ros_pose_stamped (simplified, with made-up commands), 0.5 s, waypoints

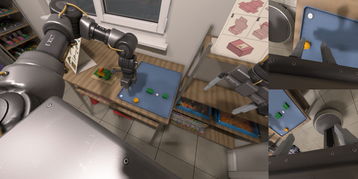R 468 -131 286, -5 21 -98, -32 -93 -18, 110. L 458 276 96, 0 0 -100, 99 10 0, 42. Camera 115 38 624, 53 31 -79, 51 -86 0
right_pose: {position: {x: 0.4678, y: -0.1309, z: 0.2864}, orientation: {x: -0.981, y: 0.160, z: 0.042, w: 0.101}}
right_gripper: {position: 0.1100}
left_pose: {position: {x: 0.4581, y: 0.2759, z: 0.0963}, orientation: {x: 0.670, y: 0.743, z: 0.001, w: 0.000}}
left_gripper: {position: 0.0424}

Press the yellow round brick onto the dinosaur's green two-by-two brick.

right_pose: {position: {x: 0.4678, y: -0.1310, z: 0.2861}, orientation: {x: -0.981, y: 0.160, z: 0.042, w: 0.101}}
left_pose: {position: {x: 0.4471, y: 0.2198, z: 0.0550}, orientation: {x: 0.670, y: 0.742, z: -0.002, w: 0.001}}
